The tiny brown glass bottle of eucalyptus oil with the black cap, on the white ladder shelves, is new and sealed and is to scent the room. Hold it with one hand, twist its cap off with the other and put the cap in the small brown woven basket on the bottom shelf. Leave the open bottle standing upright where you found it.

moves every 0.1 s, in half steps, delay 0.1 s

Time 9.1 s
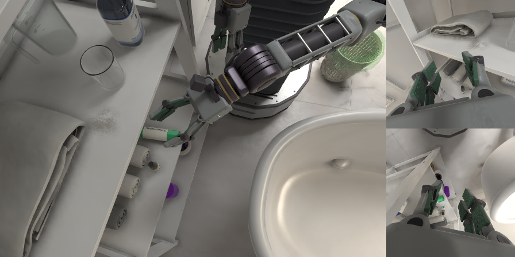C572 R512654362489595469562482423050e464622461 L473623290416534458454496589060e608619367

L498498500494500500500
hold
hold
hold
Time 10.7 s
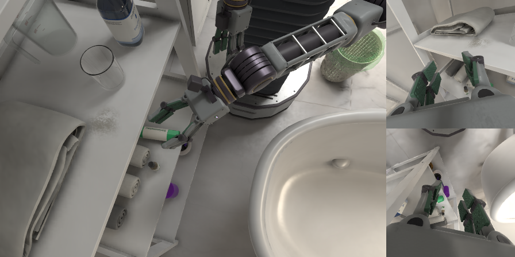C572 R513656362489594469562482423050e464625460 L472626290416533456454500589060e606621368

R502536500e500540498 L502534502e498538496
R502544500e500542500 L502542502e500540498
R502548502e500540502 L502548502e500540500
R502542502e500540502 L502542502e500538498
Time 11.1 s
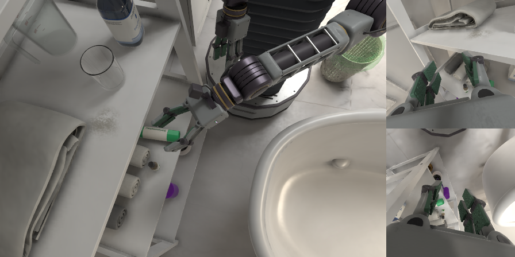C572 R513665361489594469562482423050e464633460 L472634290416533456454500589060e606629368

R502536502e500540500 L502534502e498538498
R502534500e500540498 L504532500e498538498
R502536500e500540498 L504534500e498538498
R502538502e500540498 L502536502e498538496
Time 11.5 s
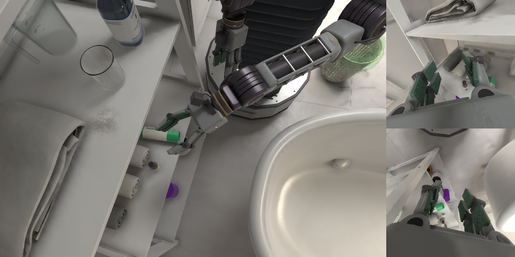C572 R513674362489594469562482423050e464641461 L472644290416533456454500589060e606637368

R502536502e500540498 L502536502e498538496
R502534502e500540498 L502534502e498538496
R502536500e500540498 L502534502e498538498
R502538500e500540498 L502536502e498538498
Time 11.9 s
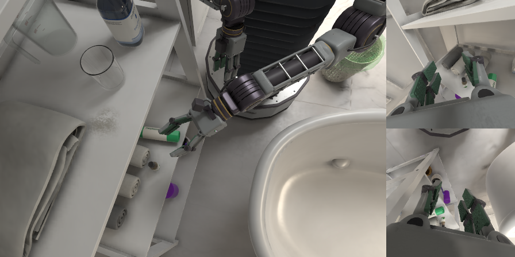C572 R513683362489594469562482423050e464650461 L473652290416533456454500589060e606646368

R502536500e500540498 L502536500e498538496
R502534502e500540500 L502536500e498538496
R502536502e500540500 L502534502e498538496
R500536500e500540500 L502534502e498538498
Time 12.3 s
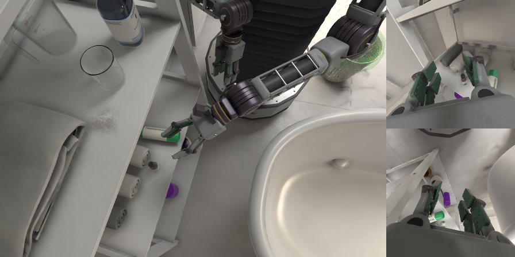C572 R513692362489594469562482423050e464658461 L473661290416533456454500589060e606655368

R500536500e500540498 L502536502e498538498
R502536500e500540498 L502536500e498538498
R502536502e500540498 L502536500e498538496
R502536502e500542500 L502534502e498538496
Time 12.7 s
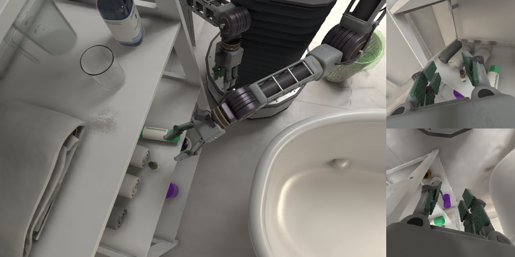C572 R513700361489594469562482423050e464667461 L473670290416533456454500589060e606663368

R502540500e500542500 L502538502e500540498
R502540500e500542498 L502538502e498540498
R502540500e500542500 L502540500e498540498
R502536502e500540500 L502536500e498540498
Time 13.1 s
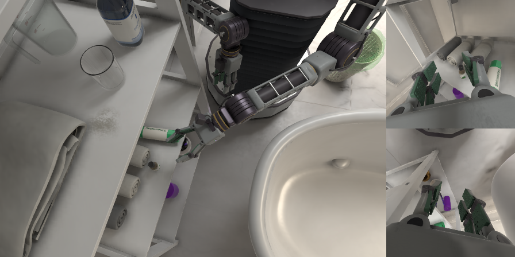C572 R513709362489594469562482423050e464676461 L473678290416533456454500589060e606672368

R500538502e500540500 L502536502e498540498
R500538500e500542500 L502536502e500540498
R502538500e500542498 L502538502e500540498
R502536500e500542498 L502536500e498540496
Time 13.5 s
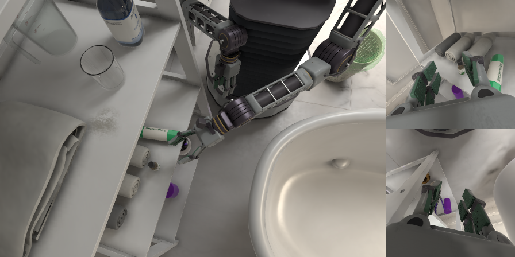C572 R513718362489594469562482423050e464684461 L473687290416533456454500589060e606681368

R502538502e500542500 L502538500e498540498
R502538502e500542500 L502536502e498540498
R502538500e500540500 L500538502e498540498
R500536500e500540498 L500536502e498538498
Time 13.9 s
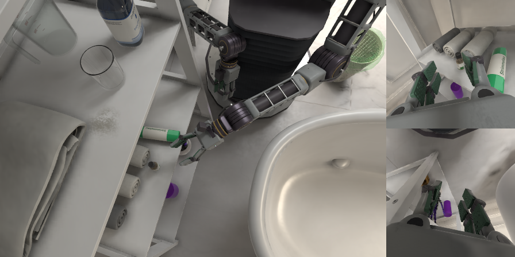C572 R513727362489594469562482423050e464693461 L473696290416533456454500589060e606690368

R500534500e500540498 L502534500e500538498
R502532500e498540498 L502530500e500538496
R502530500e500540496 L502528500e500538496
R502522502e500536496 L502522502e498534498
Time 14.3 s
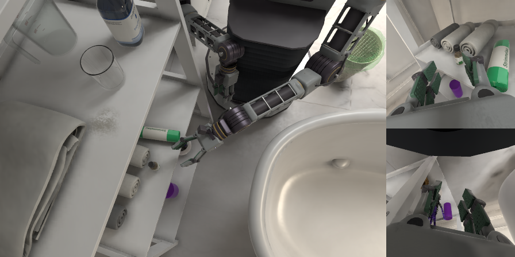C572 R513734362489594469562482423050e464702460 L473703290416533456454500589060e606698368

R502514500e500526498 L502514502e498524498
R500508500e500512498 L502506502e498510498
R500502500 Le498502498
hold
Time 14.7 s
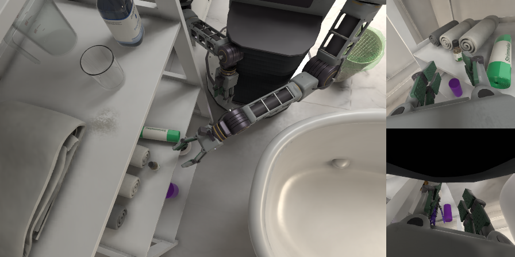C572 R513739362489594469562482423050e464708460 L473708290416533456454500589060e606704368

hold
R500498498500504498500 L496500500498500502500
R500498494498508494500 L490504498496502504496
R500498488498514488500 L482508498492504508500
R500496482500520484500 L472510496492504510493
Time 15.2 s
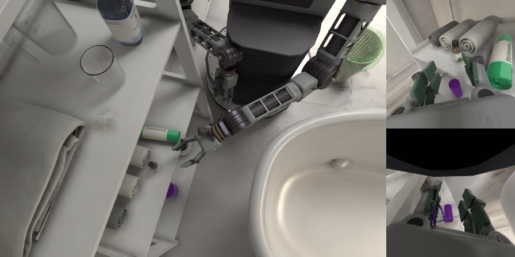C572 R513739361490594469559480422050e465708460 L471709290416531457454501589059e606703367

R498494478500528482500 L464514496492504510500
R498492478500532480500 L458514496494506508496
R500492480502532478500 L458518494498506504500
R500492482502532478500 L458516492502504500500
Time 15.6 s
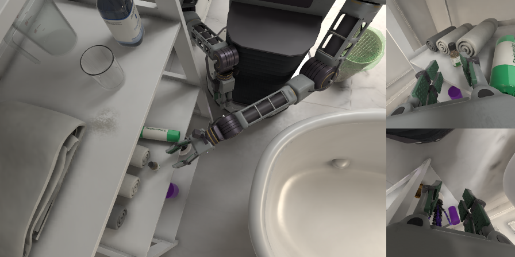C572 R512738356497595470540474412050e471711460 L464712289412523458458503591048e602700364

R502490488504532480500 L456516492504504498497
R504490494504530482500 L454514492506502496496
R506490498504526484500 L456514490506502496500
R506490502504522488500 L458512492504502496500
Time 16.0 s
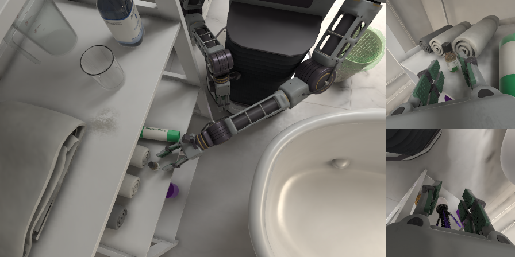C572 R512737354505596472514472405050e479714459 L454717286411525461460501592044e593691358

R506490504504516492500 L470508490
R506492506502510494500 L478504498502500498500
R504494506500506496500 L484502500e476448474
R504494504500506496500 L486502502e476440470
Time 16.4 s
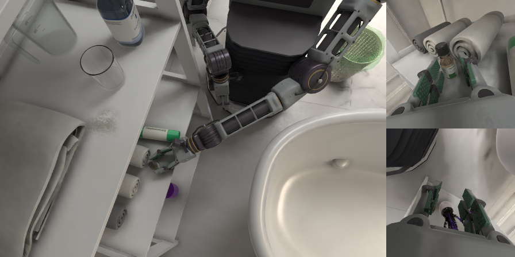C572 R513735354509596474500474403050e484715460 L447720284412527462460500592044e584681353

R504494504 L490502498e474442476
R504496504502502498500 L496500498502500500477e478452482
L500498496e484464488
Le488476492
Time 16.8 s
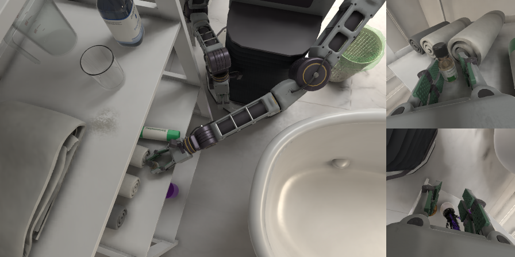C572 R514735355511596474496475403050e486715461 L444720283412527462461500592043e580671349

L502498504
hold
hold
hold
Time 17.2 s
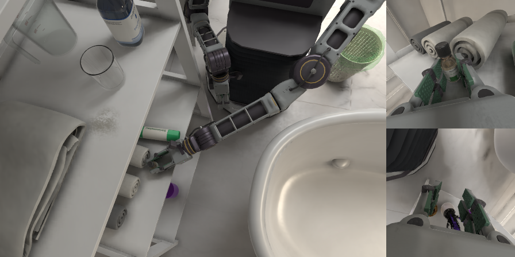C572 R514735355511596475496475403050e486715461 L444720282412527461460500592030e579668348

L504496508
L504492510e510518502
L500486516500502500500e512530510
L502480514e514540516
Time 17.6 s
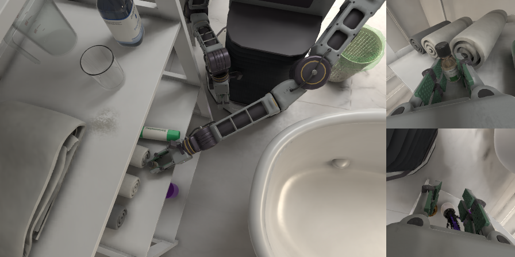C572 R514735355511596475496475403050e486715461 L444720282412528462460500592030e580670348

L512478500e516546520
L522478500e526556524
Re492498496 L532476504e534558524
L536478508498498502500e538552522
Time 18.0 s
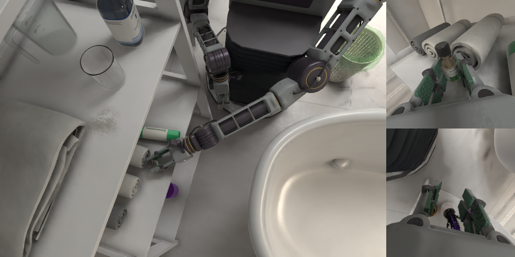C572 R514735355511596475496475403050e486715461 L445718284412528463461500592030e583679352

R500496500 L546478520
L556480528
L566482534
L570486540498502500500
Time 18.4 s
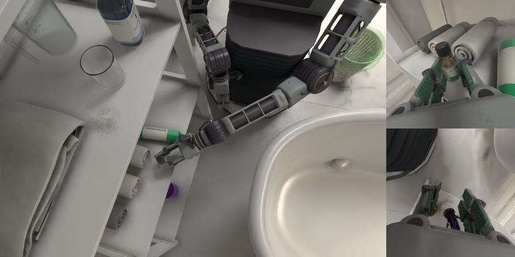C572 R514734355511596475496475403050e485715460 L455714288412528462460500592030e594692358

L574490544
L574494548
L568496546
L556498542
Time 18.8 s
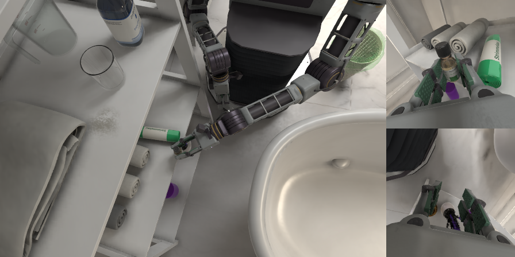C572 R514734355511596475496475403050e485715460 L469712295412528462461500592030e610704366

L540498532
L526500522
L512500512e508506512
L504498506
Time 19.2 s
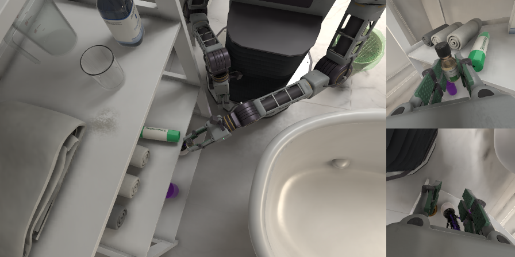C572 R514734355511596475496475403050e485715460 L481712303412528462461500592030e620708372

hold
hold
hold
hold
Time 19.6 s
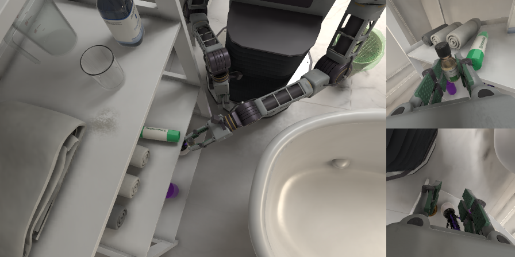C572 R514734355511596475496475403050e485715460 L481712303411528463461500592030e620709373

hold
L498498502
hold
hold
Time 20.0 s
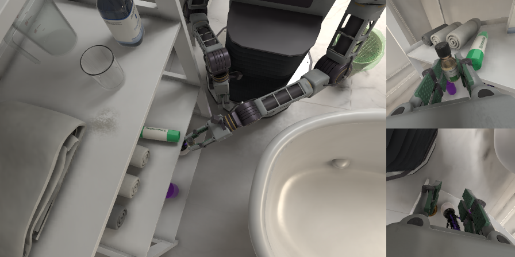C572 R514734355511596475496475403050e485715460 L481712303411528463461500592030e620709373

hold
R500496500
R500492500 L502492500
R502484500e502488498 L502484500e500486498
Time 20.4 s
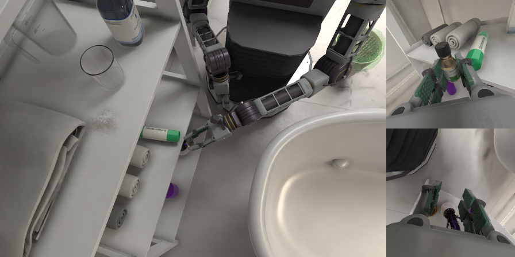C572 R514734355511596475496475403050e485715460 L481712303411528463461500592030e620709373

R502476500e502476500 L502474502e500474498
R502468502e500466500 L500466502e500466498
R500462502e500464500 L500460502e498462498
R500452500e500460498 L500452500e498458498
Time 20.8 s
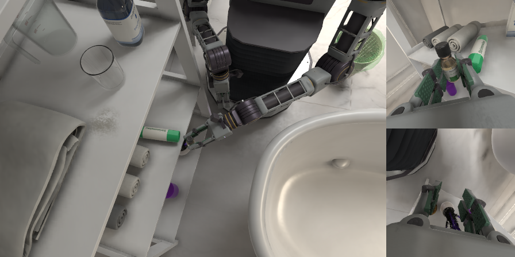C572 R514730355511596475496475403050e485711460 L481708303411528463461500592030e620704373

R500446500e500458494 L502444500e498456498
R502448502e500458496 L502448502e498456498
R502450502e500458496 L502450502e498456498
R502454500e500458498 L500454502e500456498
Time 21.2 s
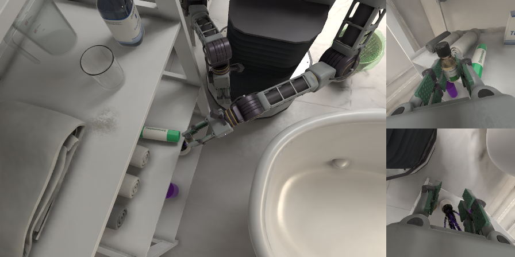C572 R514719355511596475496475403050e485702460 L481697303411528463461500592030e620695373

R500456500e500458498 L502454500e500456498
R500456500e502458498 L502454500e500456498
R502454502e500458498 L502452502e498456498
R502456502e500458498 L500454502e498456498
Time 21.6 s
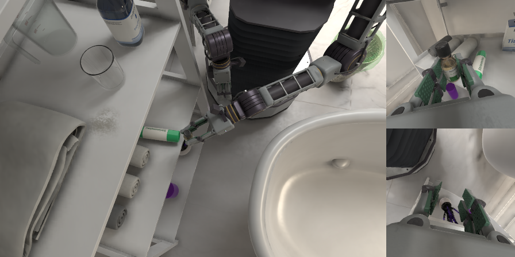C572 R514711355511596475496475403050e485692460 L481689303411528463461500592030e620686373

R500458500e500458500 L500458500e500458498
R500456500e500458498 L502456500e500456498
R502456500e500458498 L502454502e500456498
R502454502e500458498 L502452502e500456498
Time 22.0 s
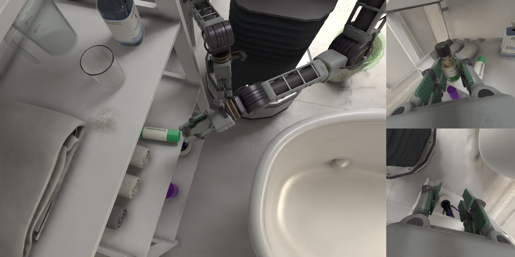C572 R514701355511596475496475403050e485683460 L481679303411528463461500592030e620677373

R502456502e500458500 L502456502e498458498
R500454502e500458498 L502454500e498456498
R500458500e500458498 L500456500e498456498
R502456500e500458498 L500456502e500456498
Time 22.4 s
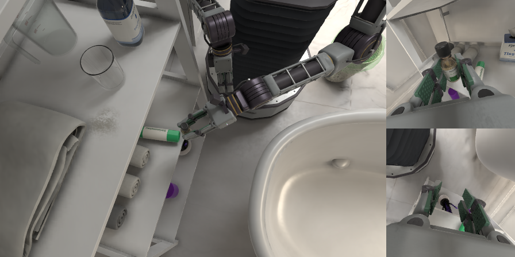C572 R514692355511596475496475403050e485674460 L481669303411528463461500592030e620668373

R502456502e500458498 L502456502e500456498
R502456502e500458498 L502456502e500456498
R502456502e500458498 L502454502e500456498
R500454500e500458498 L502452502e498456498
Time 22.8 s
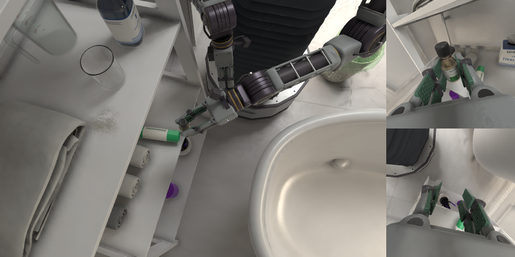C572 R514683355511596475496475403050e485665460 L481660303411528463461500592030e620658373

R500454500e500458498 L502454500e500456498
R502456500e500458498 L502456500e500456496
R502456502e500458498 L502454502e500456496
R502456502e500458498 L502454502e498458498
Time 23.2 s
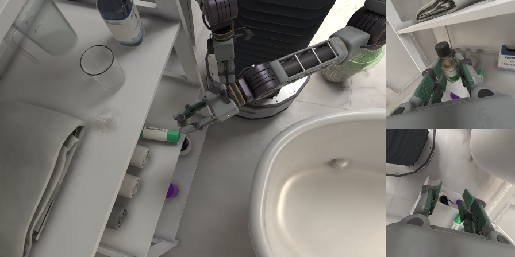C572 R514674355511596475496475403050e485655460 L481652303411528463461500592030e620649373

R502462502e500458500 L500462502e498458498
R502470502e500460504 L500470502e500460498
R500478502e500472502 L502478502e500472498
L502488502e500488498
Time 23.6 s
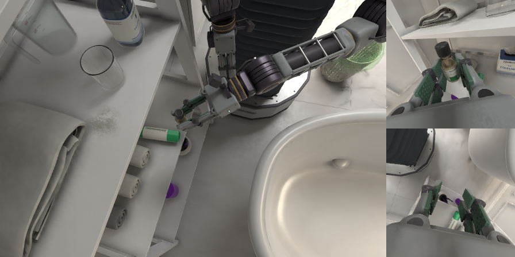C572 R514666355511596475496475403050e485646460 L480643303411528463461500592030e620640373

hold
R502496500
hold
hold
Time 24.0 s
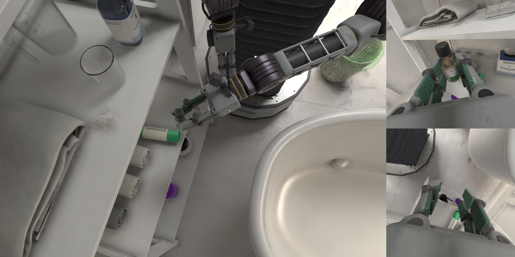C572 R514665355511596475496475403050e485645461 L480643303411528463461500592030e620639373

L504496502
R502494502498502500500 L508502506
R502490504498504500500 L514510512498500498500
R502488506500506498500 L524522524496502496500
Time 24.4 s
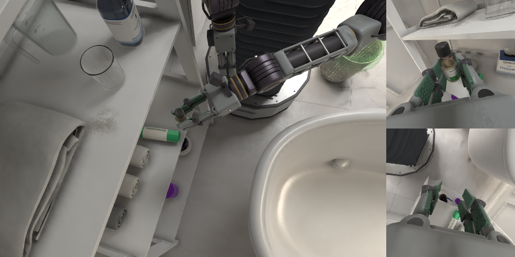C572 R514665355511596474495475403050e485645461 L481643304411528463461500592030e620639373

R500486508500508496500 L534534534494504496500
R502482510498512496500 L546548546492508494500
R502480512498516496500 L556558556490510492500
R502482514500516496500 L562562564490514492500
